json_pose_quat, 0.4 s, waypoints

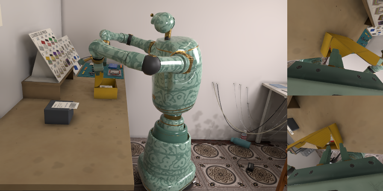R 471 -233 169, 7 53 -85, -25 -81 -53, 28. L 551 111 178, -7 -62 -78, 5 -78 62, 0. Base. Camera 681 1431 528, -28 -90 -33, -96 27 9
{"right": {"position": [0.471, -0.233, 0.169], "rotation": [0.277, -0.952, 0.132, 0.002], "gripper": 0.028}, "left": {"position": [0.551, 0.111, 0.178], "rotation": [0.329, 0.943, 0.012, -0.044], "gripper": 0.000}, "base": [0.000, 0.000, 0.000]}

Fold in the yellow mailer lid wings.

{"right": {"position": [0.509, -0.217, 0.179], "rotation": [0.343, -0.930, 0.131, 0.016]}, "left": {"position": [0.544, 0.109, 0.176], "rotation": [0.334, 0.941, 0.030, -0.050]}}
